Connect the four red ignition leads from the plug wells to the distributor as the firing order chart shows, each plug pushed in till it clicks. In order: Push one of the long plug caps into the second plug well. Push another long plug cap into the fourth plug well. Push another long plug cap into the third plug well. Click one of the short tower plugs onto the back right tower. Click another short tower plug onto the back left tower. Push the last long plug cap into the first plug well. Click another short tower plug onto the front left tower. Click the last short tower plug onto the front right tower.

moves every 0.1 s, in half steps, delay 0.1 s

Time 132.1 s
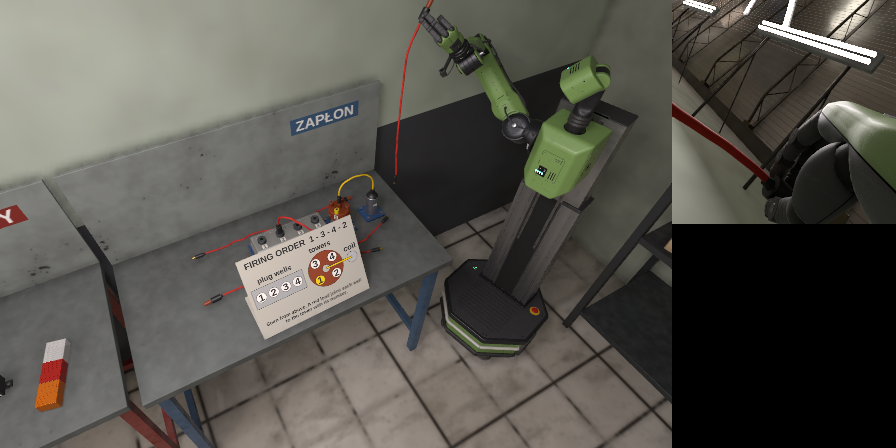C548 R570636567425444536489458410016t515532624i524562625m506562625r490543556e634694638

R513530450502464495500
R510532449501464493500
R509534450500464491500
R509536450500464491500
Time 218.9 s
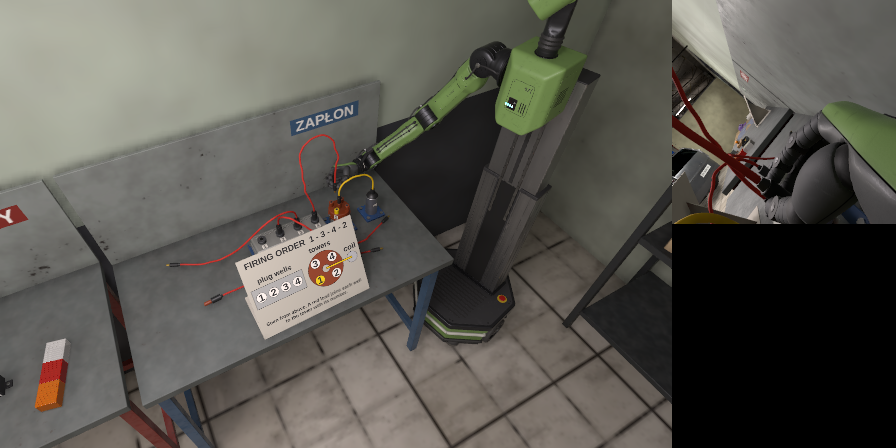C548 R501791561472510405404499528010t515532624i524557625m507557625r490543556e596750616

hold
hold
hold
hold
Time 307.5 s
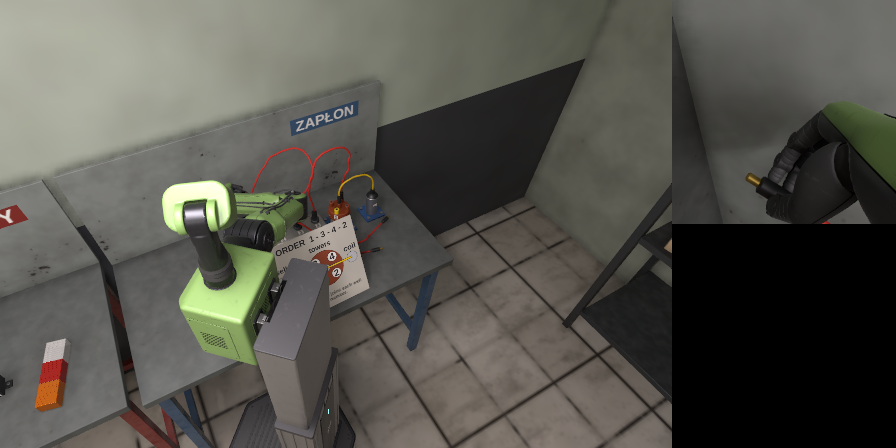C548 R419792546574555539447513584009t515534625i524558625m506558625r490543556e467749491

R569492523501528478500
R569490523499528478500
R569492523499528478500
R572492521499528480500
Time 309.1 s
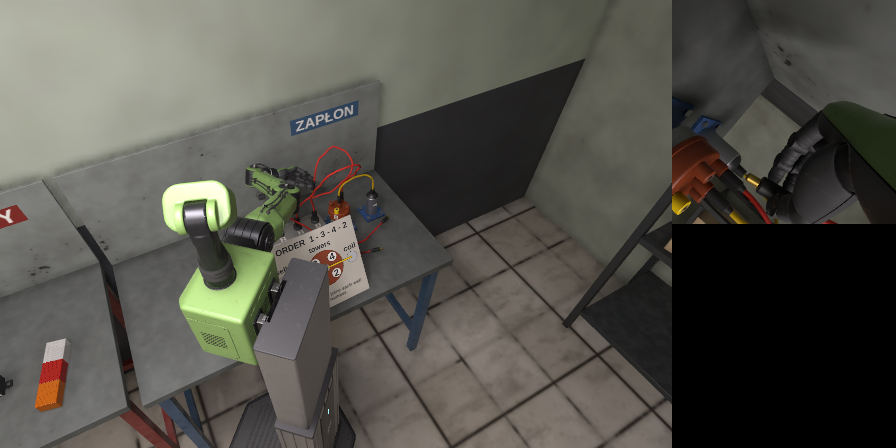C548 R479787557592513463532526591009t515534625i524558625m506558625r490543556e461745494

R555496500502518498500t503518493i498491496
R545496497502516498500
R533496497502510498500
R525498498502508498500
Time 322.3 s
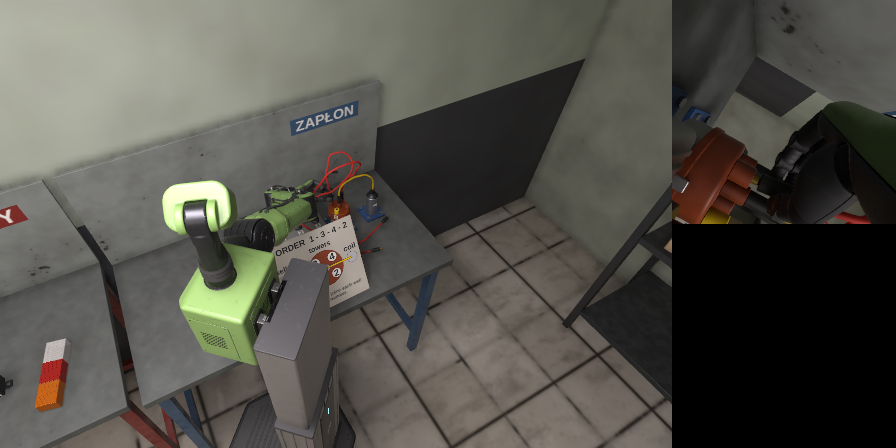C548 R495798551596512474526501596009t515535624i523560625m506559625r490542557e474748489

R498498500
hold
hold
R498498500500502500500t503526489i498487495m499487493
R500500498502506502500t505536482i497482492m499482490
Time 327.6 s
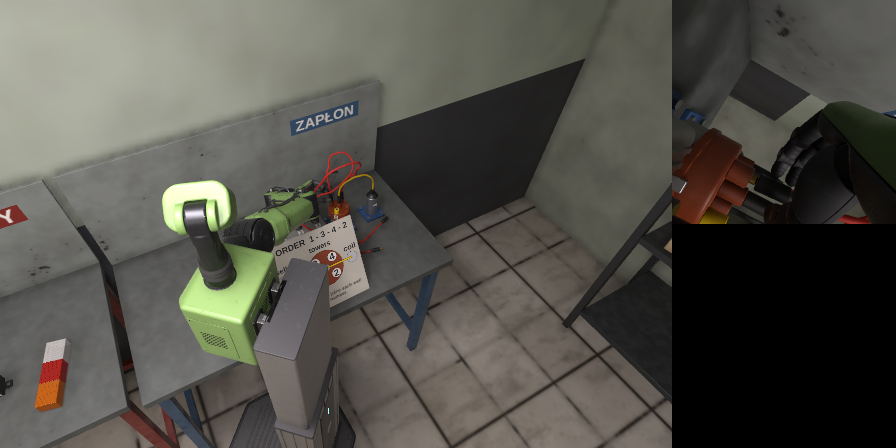C548 R495796551597511476524498597024t514527624i523566625m506566625r490541566e476747489

R497478504503506496500
R500482502501506496500
R500486500
hold
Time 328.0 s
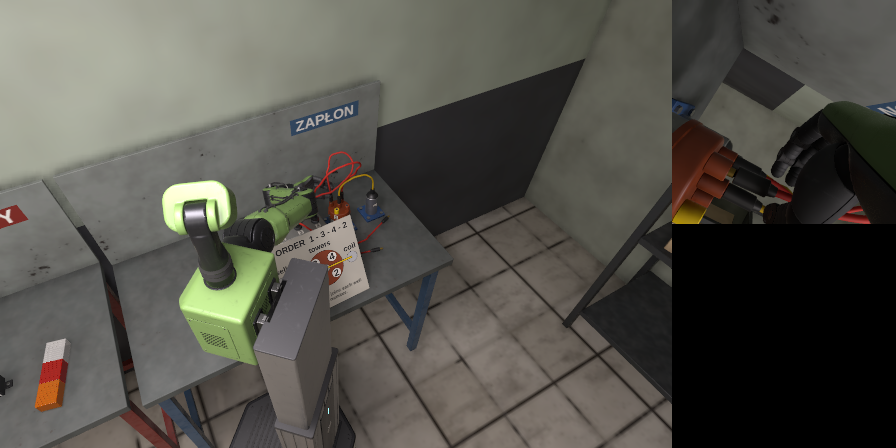C548 R495792552596509473528497596024t515527624i523566625m506566625r490541566e475746490

hold
Rt500504500i500496500m500496500
Rt500505500
Rt500505500i500495500m500496500
Rt500504500i500495500m500495500
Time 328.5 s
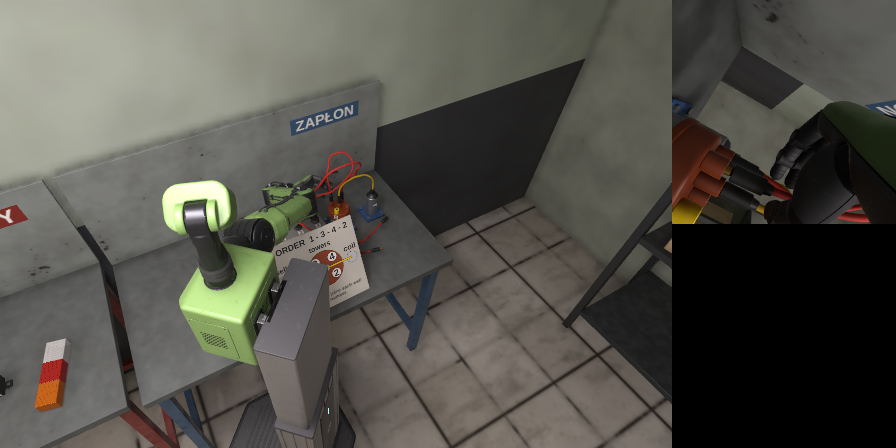C548 R495792552596509473528497596017t515530624i523563625m506563625r490541566e474745490

Rt500504500i500495500
Rt500504500i500495500m500495500
Rt500504500i500495500m500495500
Rt500505500i500495500m500495500
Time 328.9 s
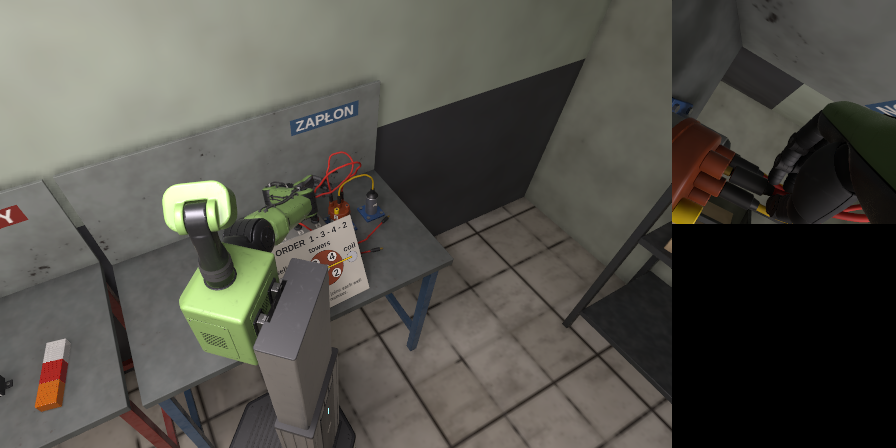C548 R495792552596509473528497596007t515535624i524557625m506558625r490541566e475745490

Rt500505500i500498500m500495500
Rt500506500i500500499m500494500
Rt500508499m500494499
Rt500503499m500493499
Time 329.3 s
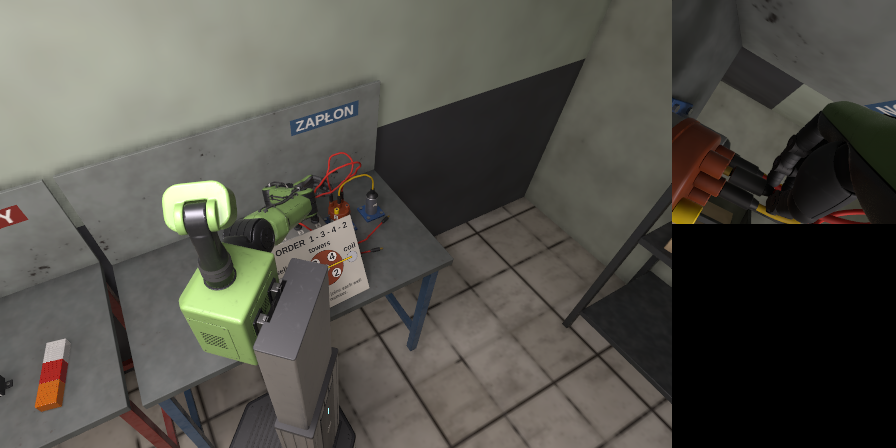C548 R495792552596509473528497596005t515536626i524556625m506555627r490541566e474745490

Rt500509497i500498499m500495497
Rt500514495i499495499m500493496r500500498
Rt500516495r500500497
Rt500513496m499494497
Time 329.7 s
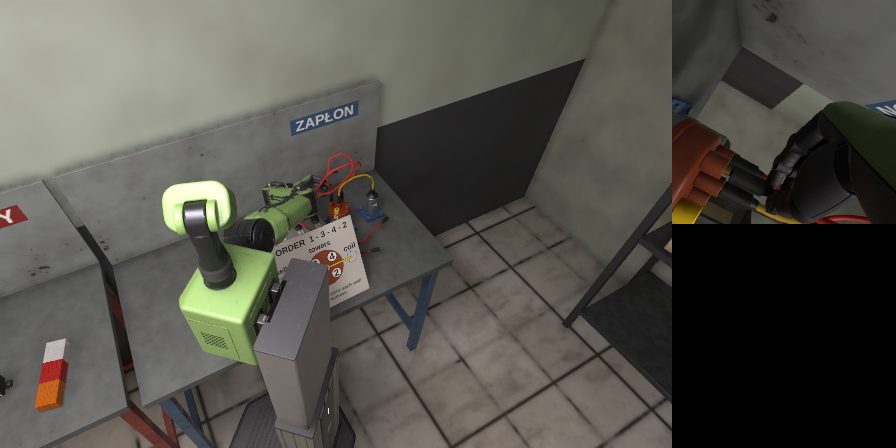C548 R495791552596509473528497596003t516536626i524554625m507554626r490541564e474745490

Ri499497499r500500497
Rr500500497
hold
Rr500501498
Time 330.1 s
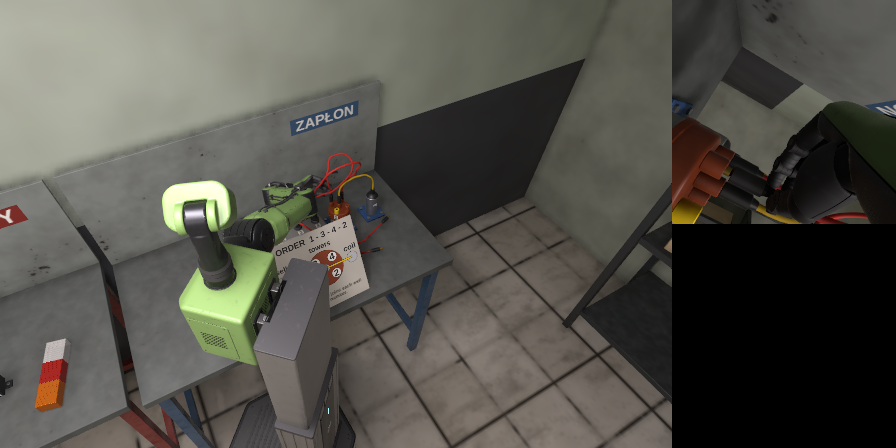C548 R494792552596509473528497596003t515536626i523554625m506555627r490541561e474745490

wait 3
Rt500511497i500498500m500495498
Rt500505498i500503500m500501498r500499503
Rt500497499i500507501m500507499r500499505
Rt500495499i501509500m500508499r500499506
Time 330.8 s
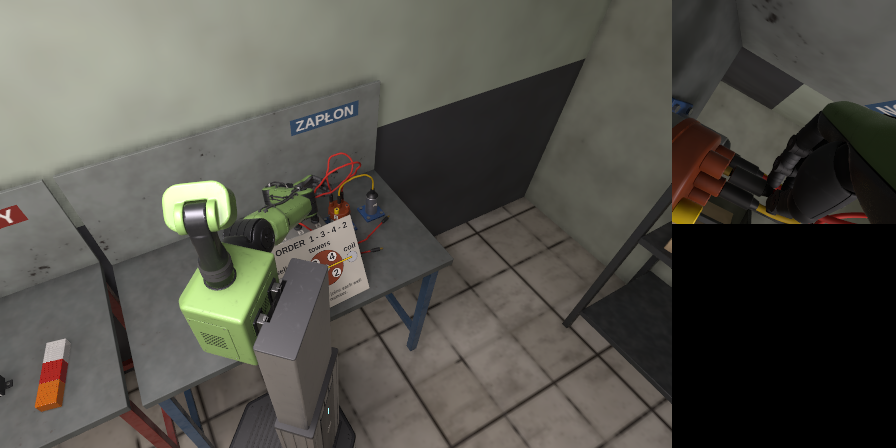C548 R494792552596509473528497596005t515536625i523555625m506556626r490541561e474745490

Rt499493499i500507500m500507499
Rt500496500m500504500
Ri500501500m500501500
hold
R500498498500502500500
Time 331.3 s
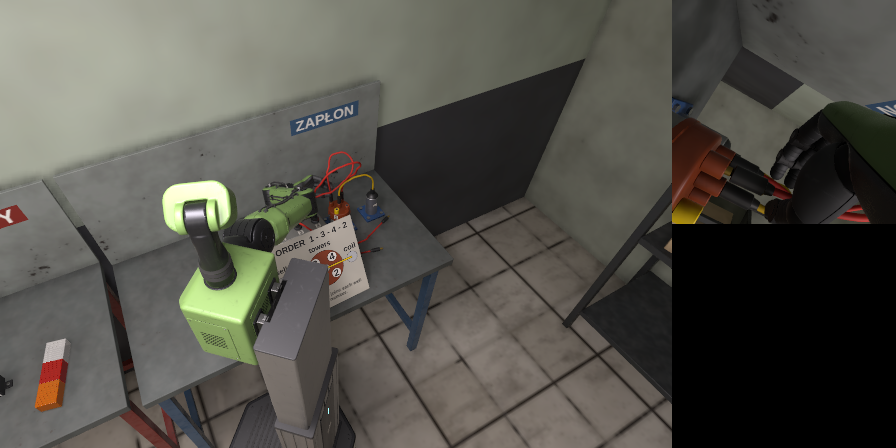C548 R495792552596509473528497596018t515530624i524564625m506564625r490540566e475745490

R502498498500504500500
R504500499500506500500
R507500497500508500500
R507498497500508500500
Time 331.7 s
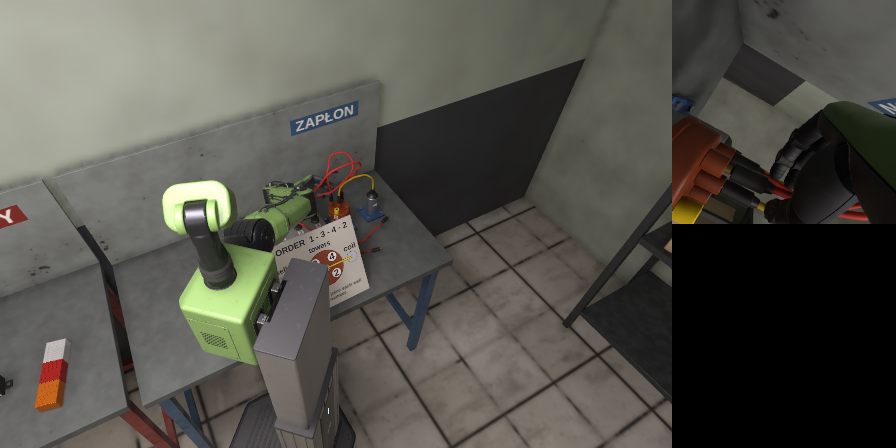C548 R495792551595509470530497595018t515530625i524563625m506563625r490540566e474746490

R502498498500506500500
R502500498498504500500
hold
hold
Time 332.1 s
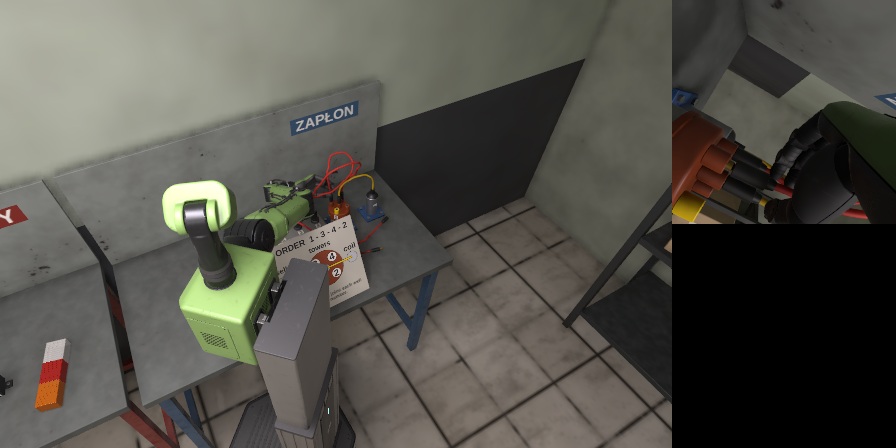C548 R496791551593509466535497594018t515530625i524563625m506563625r490540566e472746490

Rt500505500i500496500m500496500
Rt500506500m500495500
Rt500506500i500495500m500495500
Rt500505500i500495500m500495500
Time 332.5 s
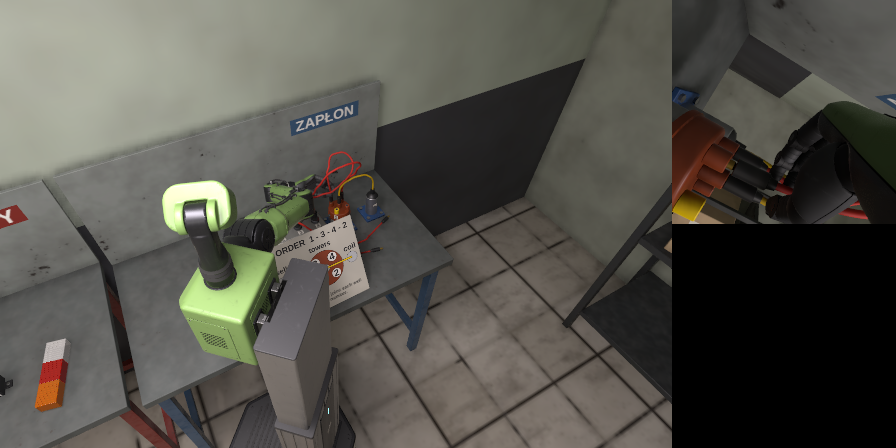C548 R496791551593509465535498594009t515535625i524559625m506559625r490540566e472746490

Rt500505500i500495500m500495500
Rt500505500i500495500m500495500
Rt500505500i500499500m500495500
Rt500507499m500494499
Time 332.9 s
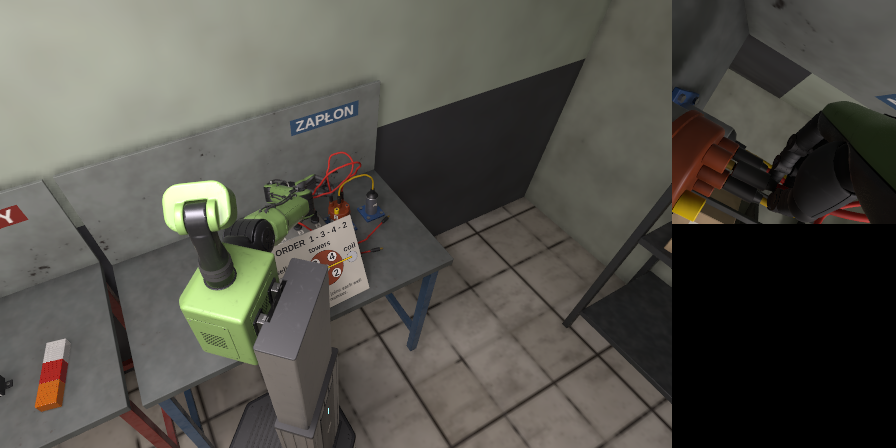C548 R496791551593509466535498594002t515538625i525557626m506555626r490540566e472746490

Rt500504499i499500499m500493499
Ri499497499m500497498
Rt500510496i499494498m499494497r500500499
Rt500514495i499493498m499494496r500500497
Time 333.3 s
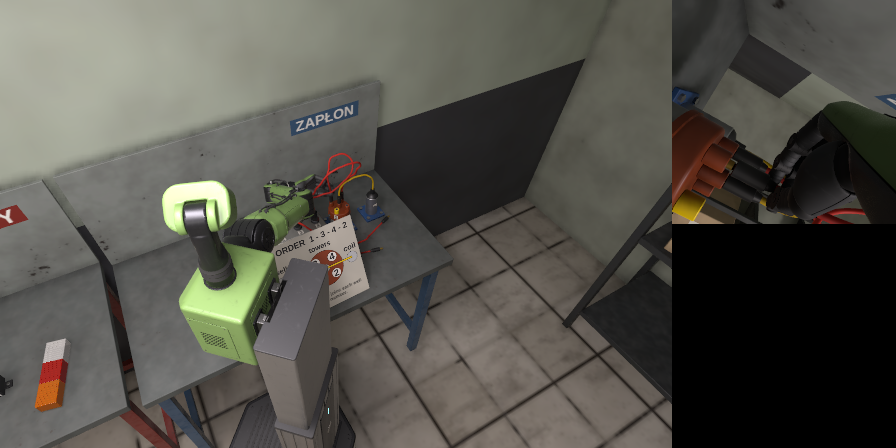C548 R496791551593509465535498594002t516538626i524557626m507554627r490540566e472746490

hold
Rr500500497
Rr500500497
Rt501514496
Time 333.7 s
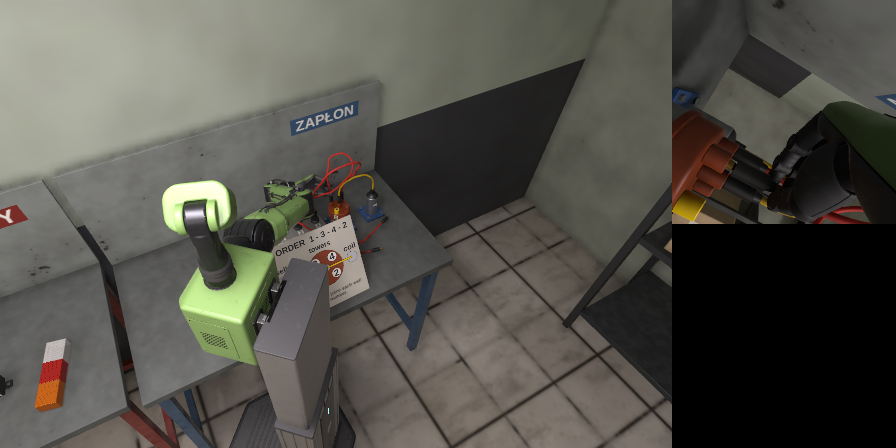C548 R496791551593509465535498594001t515538625i524556626m507553626r490541562e472746490

Ri498493498r500500497
Rt501515495m499493497r500501497
hold
Rr500501497
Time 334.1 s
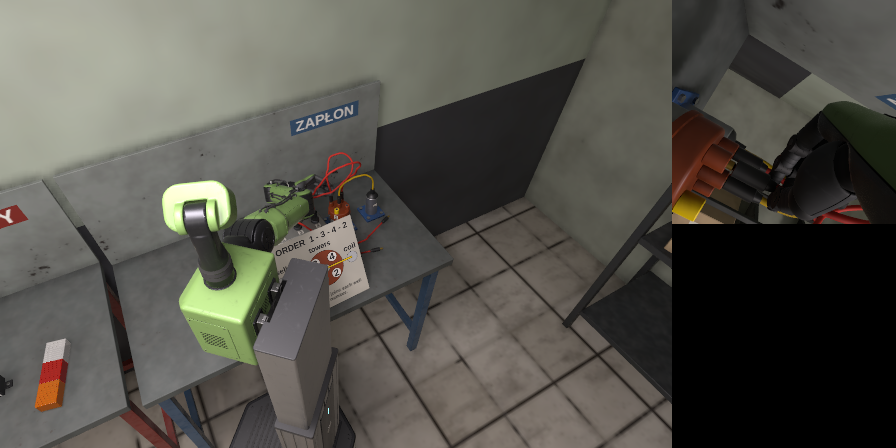C548 R496791551593509466535498594001t515538625i524556626m506553626r490541558e472746490

Rt501516495r500501498
Ri499492497
R500500498500502500500t502520493i498491497m499491496r500501499
R500500500502506502500t503528488i497487495m499487493r500501500
R500500502501508504500t503530486i497486494m499486492
